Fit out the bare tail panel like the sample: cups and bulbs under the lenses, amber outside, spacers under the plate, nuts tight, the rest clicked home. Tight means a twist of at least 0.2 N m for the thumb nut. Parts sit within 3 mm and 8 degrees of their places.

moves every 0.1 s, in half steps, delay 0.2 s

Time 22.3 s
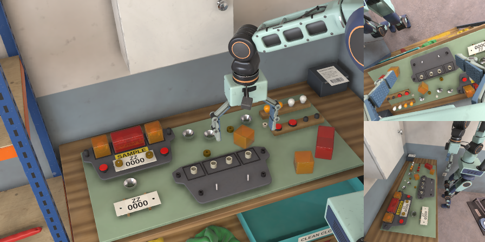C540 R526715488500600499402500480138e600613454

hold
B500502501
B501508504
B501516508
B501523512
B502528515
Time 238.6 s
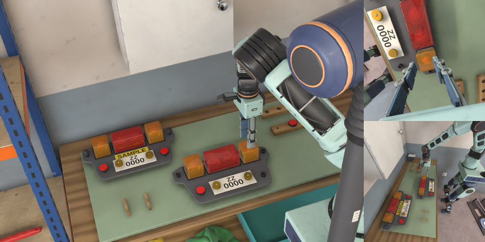C540 R539765543500600499470501595043e533642474

R576500569
R577500568502502499503
R577500568
R579502570e533534559
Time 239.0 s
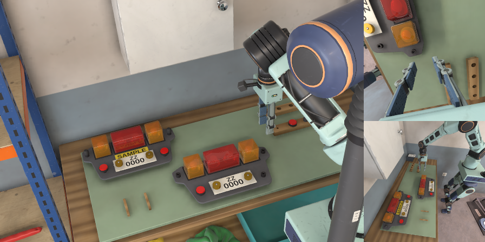C540 R554765557500600499470501595043e540646488

R576512569
R573522566
R559534553
R540544537
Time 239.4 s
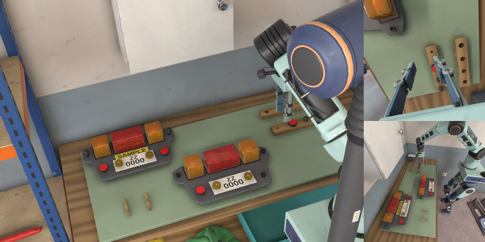C540 R571767573500600499471501596047e549655501

R520540520
R507530508
R498516501
R499508498
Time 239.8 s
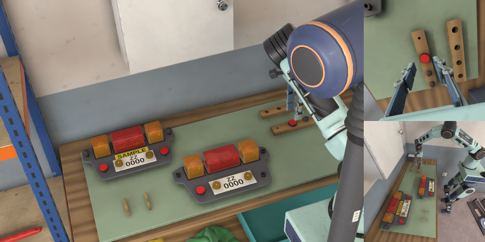C540 R578775580500600499471501596047e553662508

hold
R500500500
hold
hold
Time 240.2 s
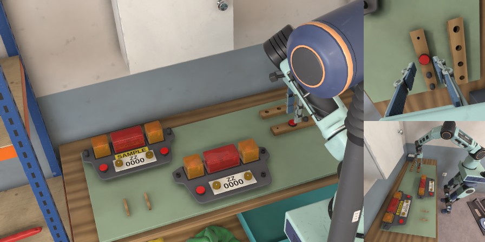C540 R578777580500600500471500596046e553662508

R500516500
R498532501
R498534501
R500526500
R500516500
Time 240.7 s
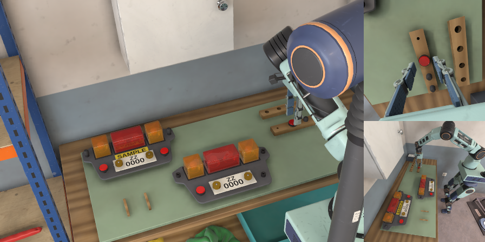C540 R578782580500600500471500596046e553665510

R500510500
hold
hold
hold
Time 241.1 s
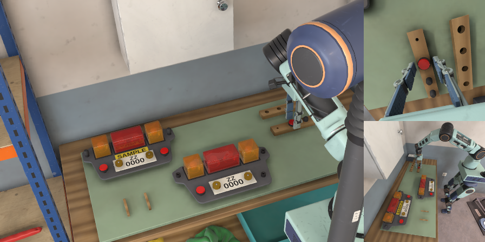C540 R578784580500600500471500596046e553666510

R500500500500500500474
hold
hold
hold
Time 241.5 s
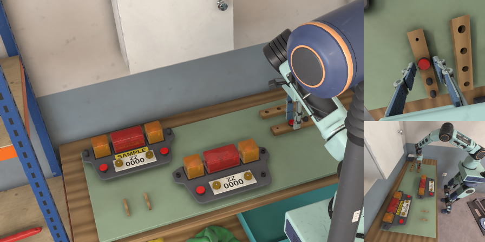C540 R578784580500600500471500596039e553666510

hold
hold
hold
hold
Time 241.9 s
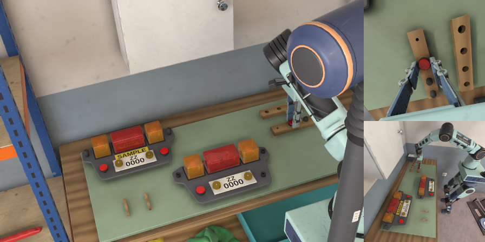C540 R578784580500600500471500596030e553666510

R499476498
R494454490
R478450459e473452460
R460462426
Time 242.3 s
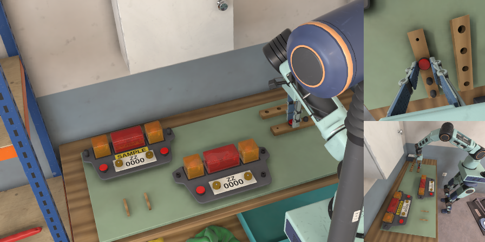C540 R578779579500600500471500596030e552662508

R451474410
R450486406
R446492404
R445494402
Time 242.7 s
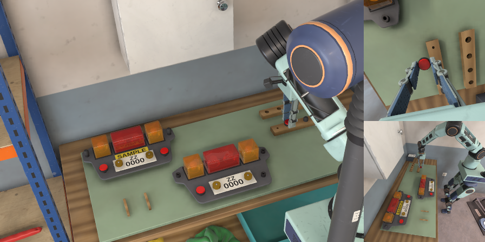C540 R568773561500600501471499596030e545649494

R446494401
R448494403498500501500e480462428
R446496404
R446498404
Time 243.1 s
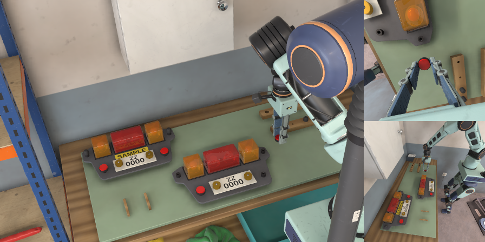C540 R556772539500600501471499596030e540639478

R450506411
R460516426
R474522451
R488524476
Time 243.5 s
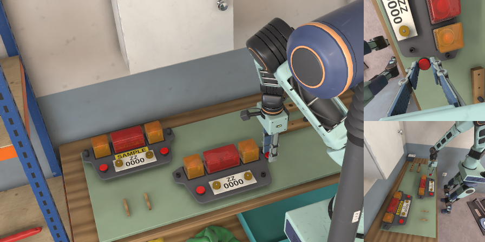C540 R546773520500600501471500596030e537634465

R493518492
R499508498
R500502500
hold
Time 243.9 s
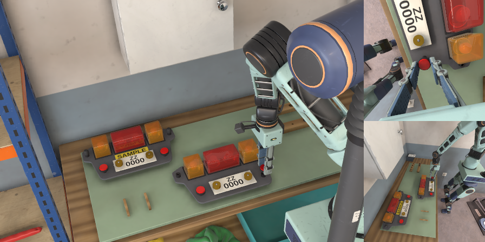C540 R544776517500600500471500596030e536635466

hold
R498506501
R497512503
R497514503
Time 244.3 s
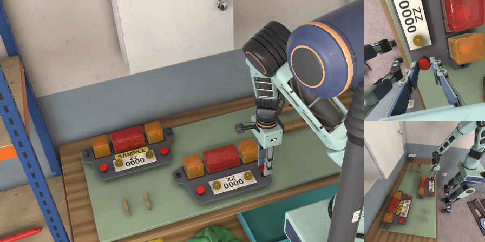C540 R544777517500600500471500596030e536635466

R498516501
R500520500
R500522500
R501524502
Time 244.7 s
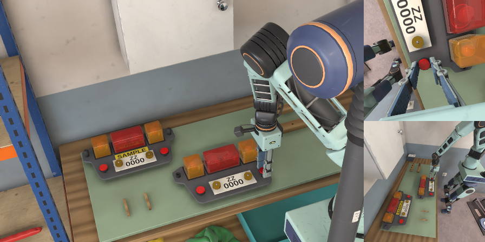C540 R544781517500600500471500596030e535637469

R501530502
hold
hold
R501514502
